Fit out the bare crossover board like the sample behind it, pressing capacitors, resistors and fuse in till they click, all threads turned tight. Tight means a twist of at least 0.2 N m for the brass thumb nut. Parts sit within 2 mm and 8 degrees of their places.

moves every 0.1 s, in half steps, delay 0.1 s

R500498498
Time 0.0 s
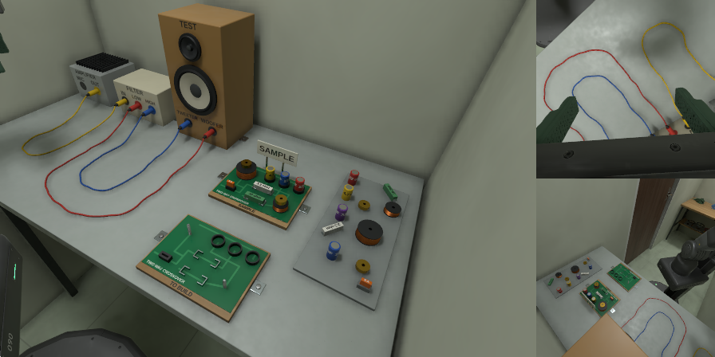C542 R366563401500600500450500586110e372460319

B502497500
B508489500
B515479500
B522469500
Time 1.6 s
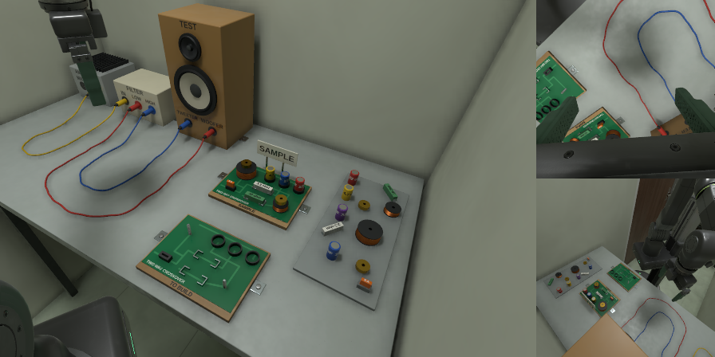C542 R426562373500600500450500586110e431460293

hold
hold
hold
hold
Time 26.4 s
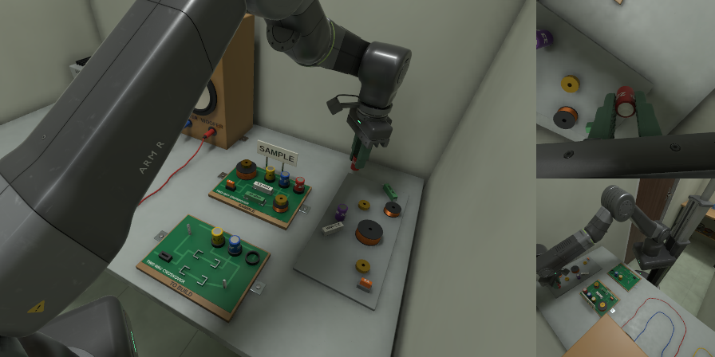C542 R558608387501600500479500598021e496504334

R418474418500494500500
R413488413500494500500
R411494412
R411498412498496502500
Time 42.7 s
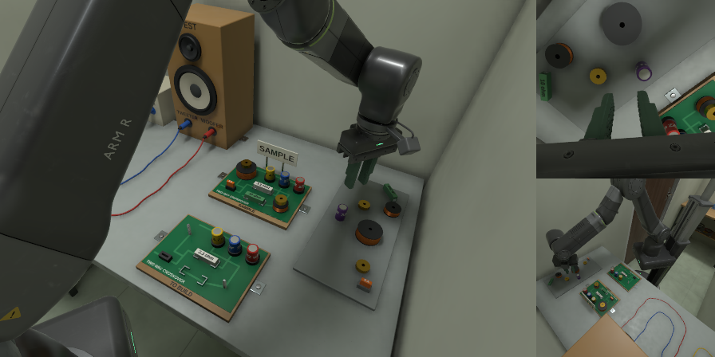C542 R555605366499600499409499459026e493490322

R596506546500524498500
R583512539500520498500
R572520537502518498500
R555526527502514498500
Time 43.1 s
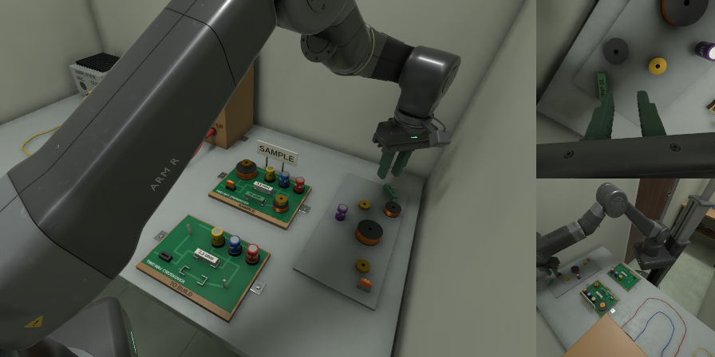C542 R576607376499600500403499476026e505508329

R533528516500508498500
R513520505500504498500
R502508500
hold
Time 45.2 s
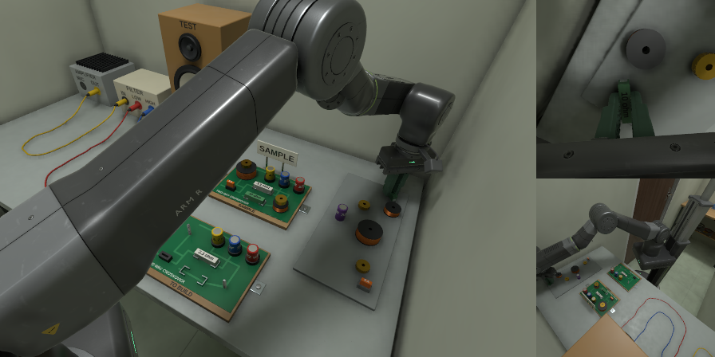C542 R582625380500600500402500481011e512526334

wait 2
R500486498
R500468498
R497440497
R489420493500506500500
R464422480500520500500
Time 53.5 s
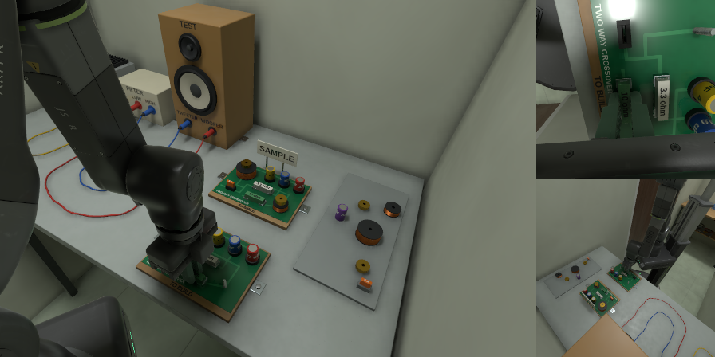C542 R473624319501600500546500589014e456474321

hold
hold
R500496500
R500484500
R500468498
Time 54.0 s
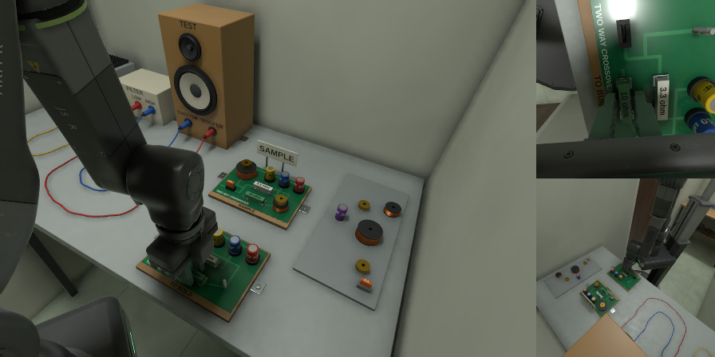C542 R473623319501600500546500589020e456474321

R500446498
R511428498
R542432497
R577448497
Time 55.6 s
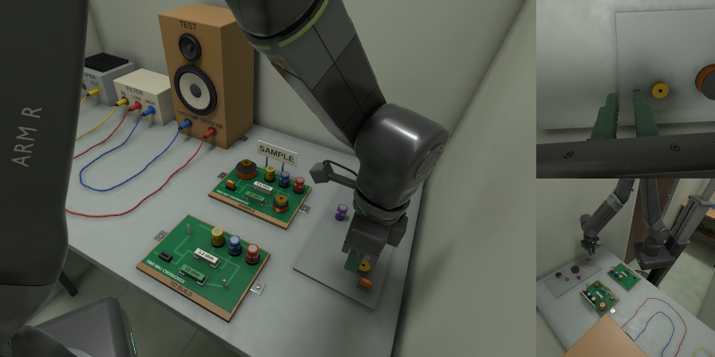C542 R543607317499600500544500590017e489474299

R540528497
R519522498
R504512499
hold
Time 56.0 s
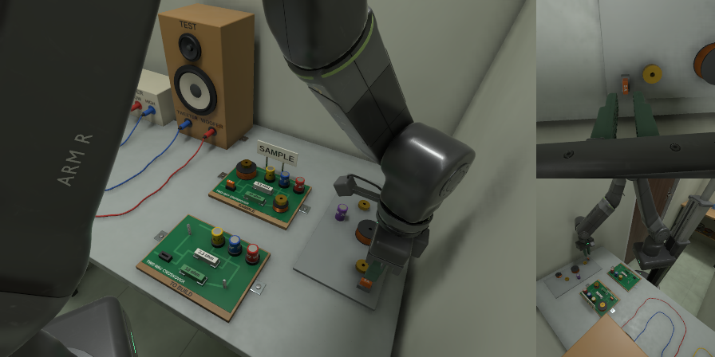C542 R551612317500600500544500590017e497480301

hold
hold
hold
R498510500500504498500
R498522500500510500500
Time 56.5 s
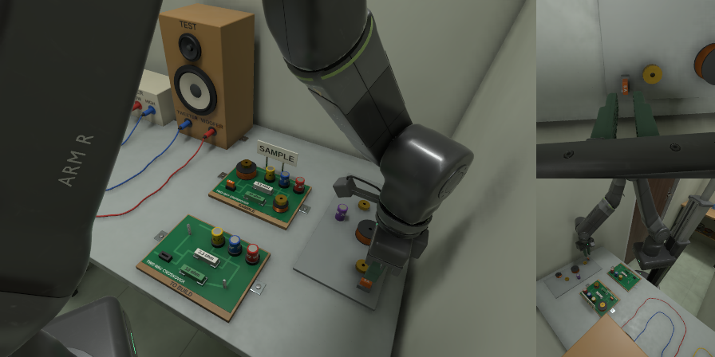C542 R551613317500600500544500590017e497480301

R498534500500510500500
R498538500
R496534499
R498524500
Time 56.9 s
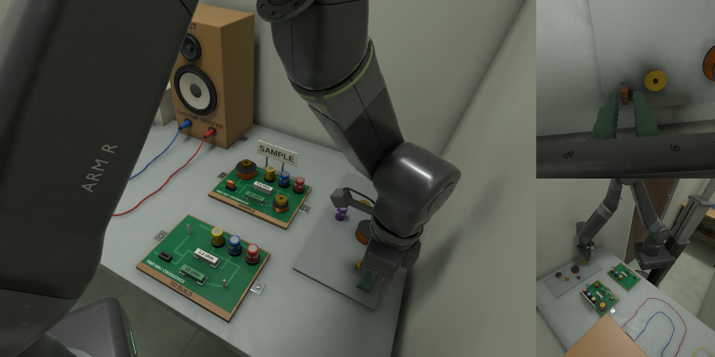C542 R551620317500600500549500587017e501484303

R498512500
hold
hold
R498498498500502500483
hold
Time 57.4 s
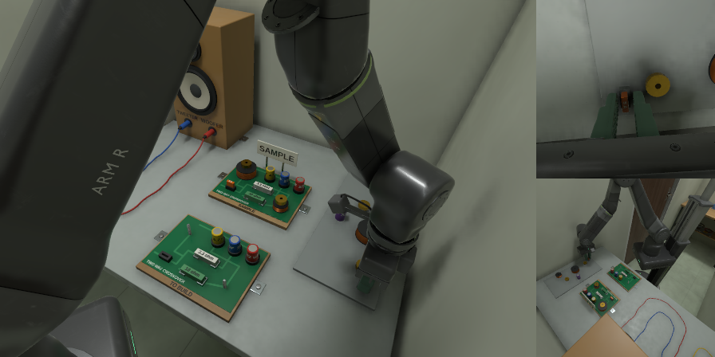C542 R551623317500600500549500587017e502486305

hold
hold
hold
hold
R500484500
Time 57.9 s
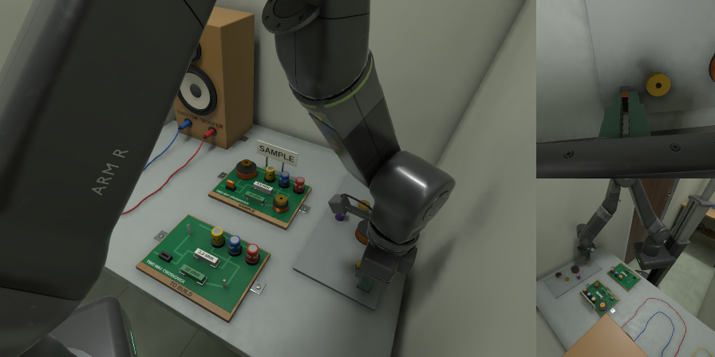C542 R551623317500600500550500587006e502486304

R498466500
R494438501
R484420500
R452424504
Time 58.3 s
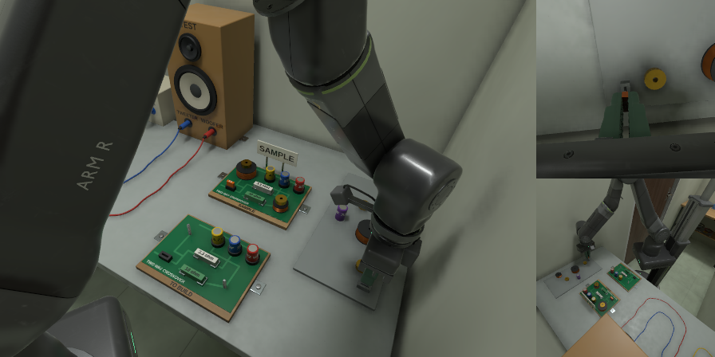C542 R550613317500600500550500587006e495479300

R416444508500498500500
R389466512
R378480516
R374492515502498502500
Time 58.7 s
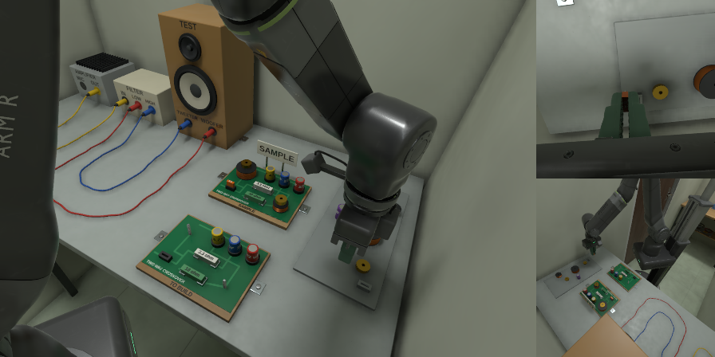C542 R535603319501600500549500587006e483471298

R372496514
R370498514502498502500
R368500513501498504500
R367502515503498507500
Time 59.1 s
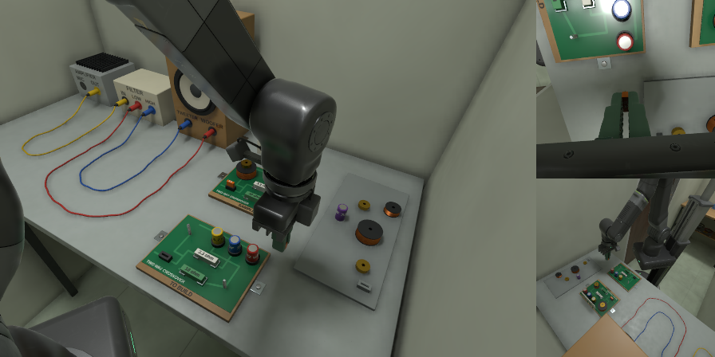C542 R508602322500600500548500588006e466464296

R369502516505498507500
R374504515
R382510513503500505500
R397520512503498507500
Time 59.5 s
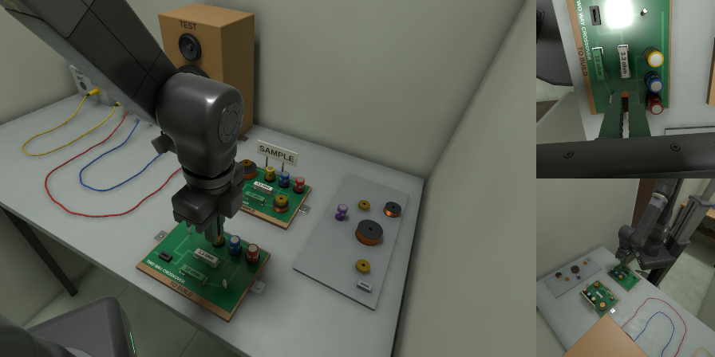C542 R480603325497600502547500588006e453461295

R415528512503498507500
R436544510503500507500
R454556506505500507500
R476552505505500507500
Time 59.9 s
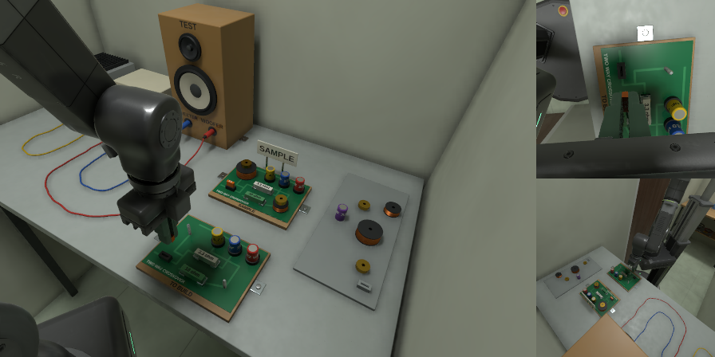C542 R461609327494600503546500589006e445463301

R493538503
R500520500502500502500
hold
hold
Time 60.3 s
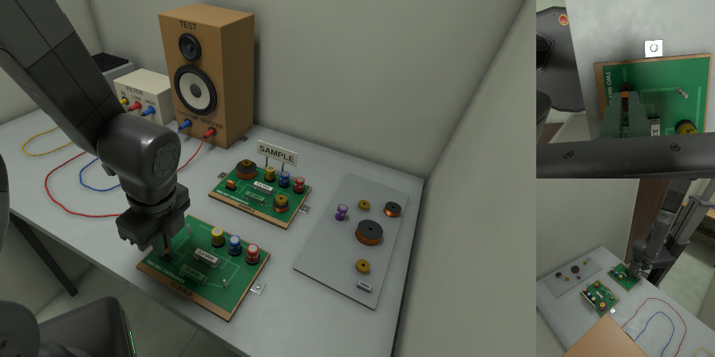C542 R458617328491599505546500589006e447468313

hold
R500506500
R500512500
R500512500500502500500
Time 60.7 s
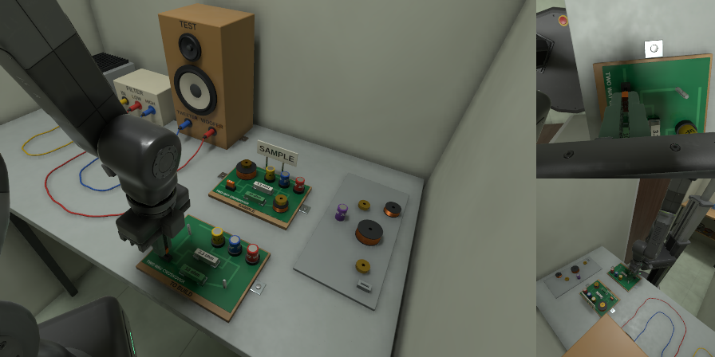C542 R458618328490599506546499589006e447469314

R500508500
R502506498500500500500
R505504497498500498500
R503506497492500488500
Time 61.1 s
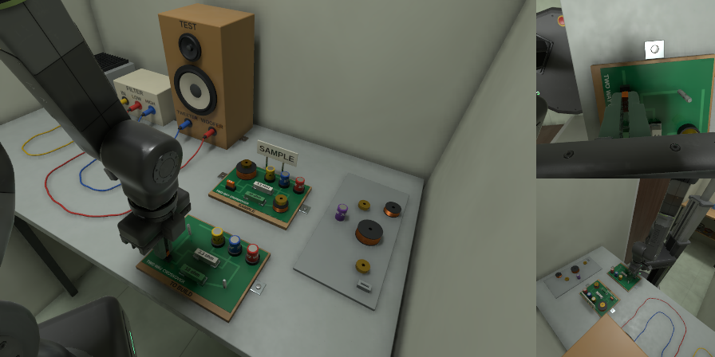C542 R458620328490599505546500589006e447470317

R500506498490500481500
R498506500495500487500
R500506498499500496500
R500504498
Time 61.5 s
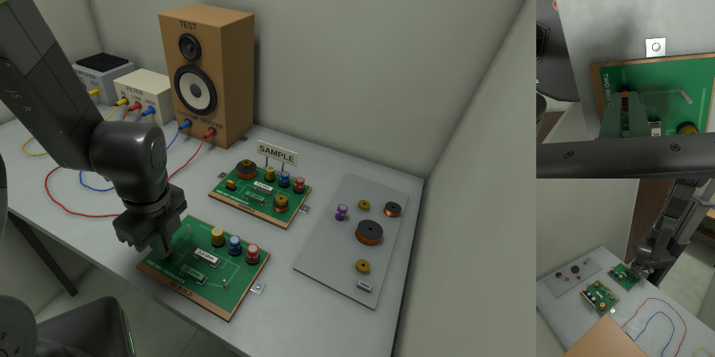C542 R458620328500600500546500589006e442471319

hold
R500506498
R500512498
R500518500
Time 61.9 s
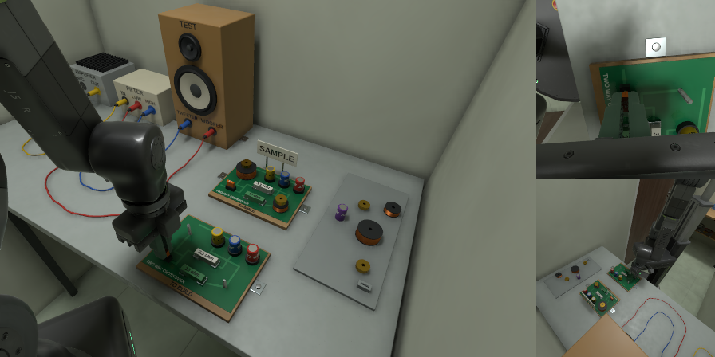C542 R458620328500600500546500589006e442471319

R500518500
R500518498
R500516498
hold
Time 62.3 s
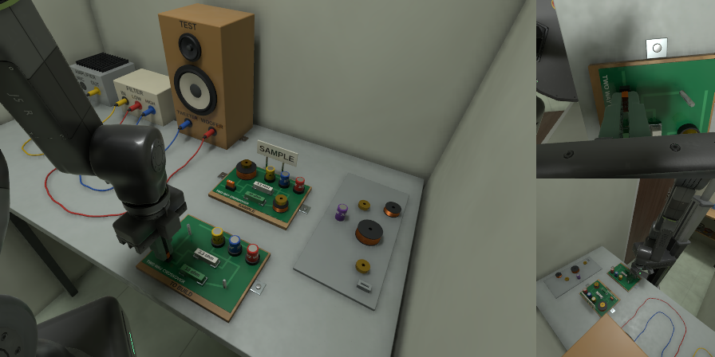C542 R458622329500600500546500589006e442472321

R500512498
R500506498
R500502498
R500498498
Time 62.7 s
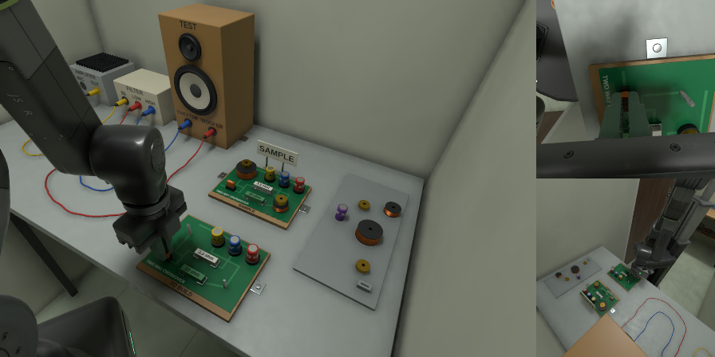C542 R458622329500600500546500589006e441472321

hold
hold
R500498498500500500510
R500498498500500500509
hold
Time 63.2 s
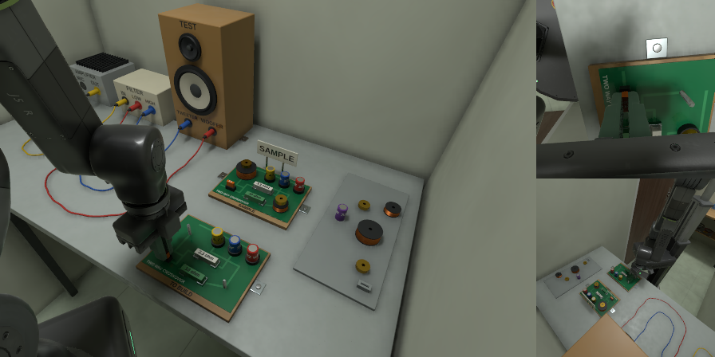C542 R458622329500600500546500589006e441472321

hold
hold
hold
R500496500
R500484500
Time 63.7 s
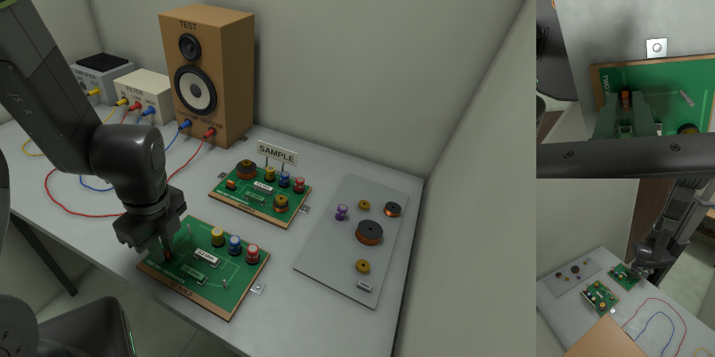C542 R458622328500600500546500589015e441472320

R500468498
R509444498
R522426501500498500500
R557438509502492500500
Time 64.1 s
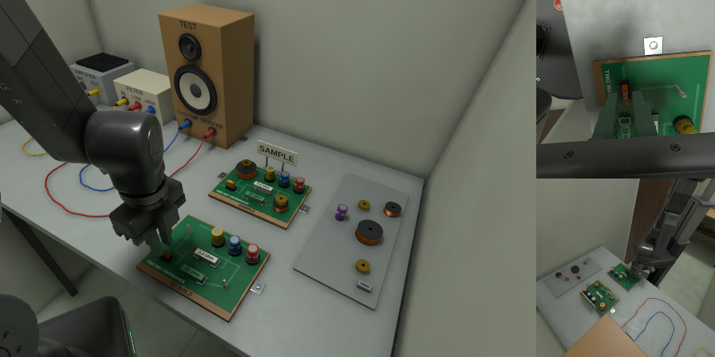C542 R458615329500600500546500589015e442467311

R593462517500486500500
R618482520498484500500
R626492522500482500540
R628498523500480498540
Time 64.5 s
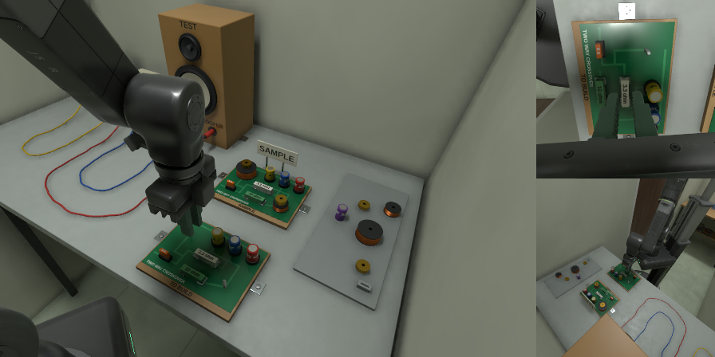C542 R479605332499600500537500593015e454464301

R628500523500480498540
R628502523498482498540
R631502521498482498537
R631502521500482498500
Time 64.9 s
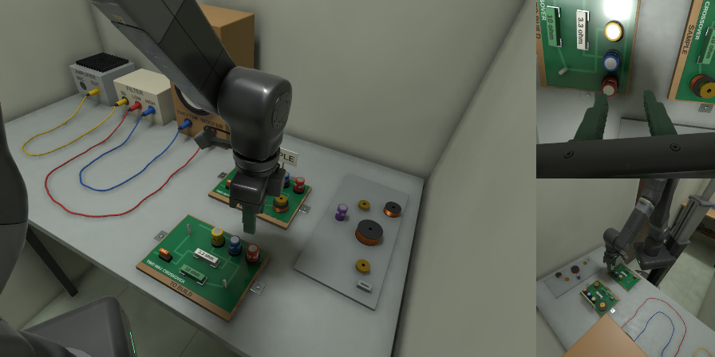C542 R503604337499600500526500597051e465467305

R628502523500482498500
R628502523500482498500
R624502522500482498500
R615506520500482500500
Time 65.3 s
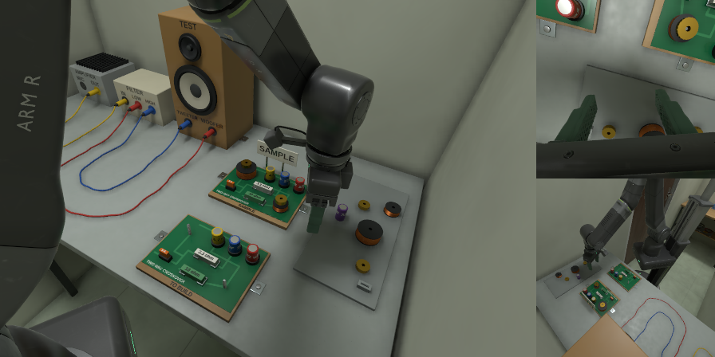C542 R531605342500600500512500599066e481475309

R601510516500484500500
R587518515500488498500
R573524512500490498500
R548528507500494498500
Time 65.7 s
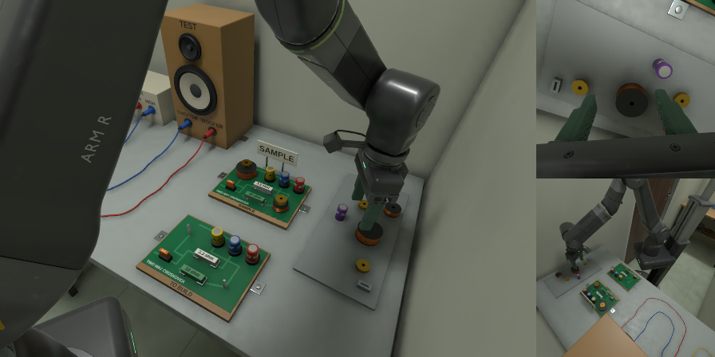C542 R553607346499600500501500600066e494485313

R524526503500496498500
R506516501
hold
hold
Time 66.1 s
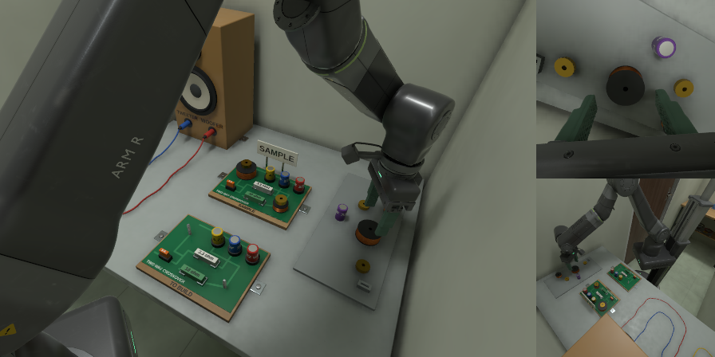C542 R560613347500600500497500600066e500491316

R500498498
R500500498
R498510498
R497524497
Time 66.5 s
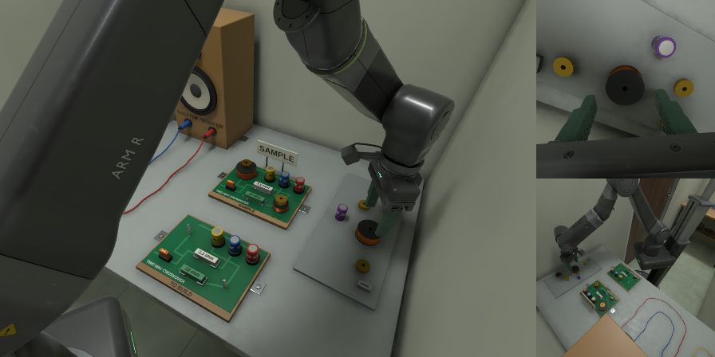C542 R560613347500600500497500600066e500491316

R498538498
R498546498
R498540498
R498528500
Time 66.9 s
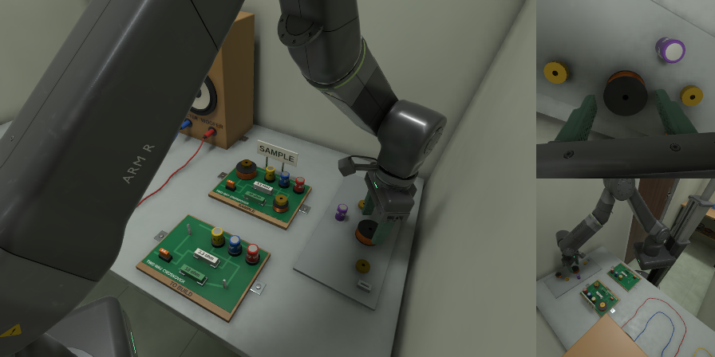C542 R560620347500600500497500600066e502495318

R498512500
hold
R498500498
R500500498500500500460
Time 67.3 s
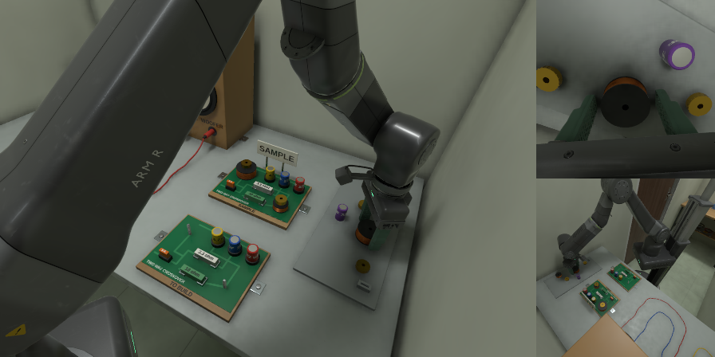C542 R560624347500600500497500600066e504497319

R500498498500500500460
R498498500500500500460
R498498500500500500460
R498498500500500500490
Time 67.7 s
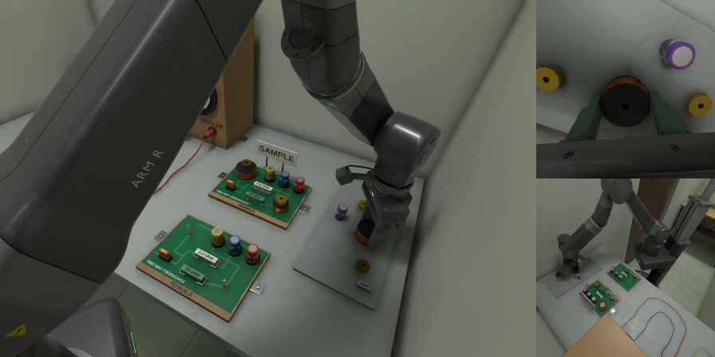C542 R560624347500600500497500600052e504497319

R498498498500500500490
R498498498500500500490
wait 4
R500486500
R498468500
R496438499
R488416497500498500500
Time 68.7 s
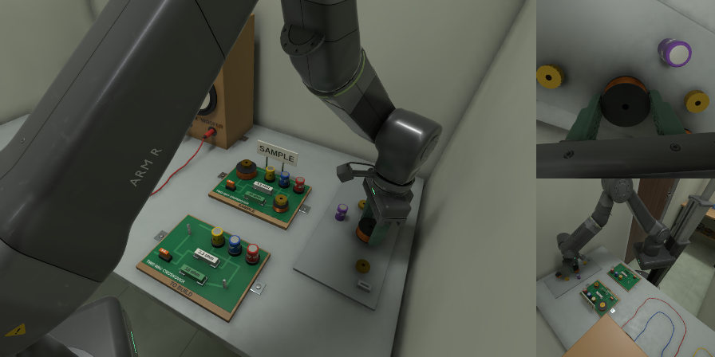C542 R560622347500600500497500600052e503496318

R458418497500490500500
R423436495500484500500
R397458495500478500500
R382476494500474500500
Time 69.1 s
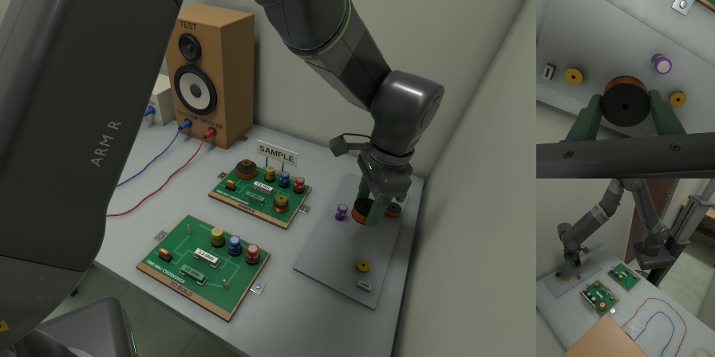C542 R552606347500600500491500600052e493484313

R376488495500472500500
R374494494500472500500
R372496494500472502500
R372498494500472502500
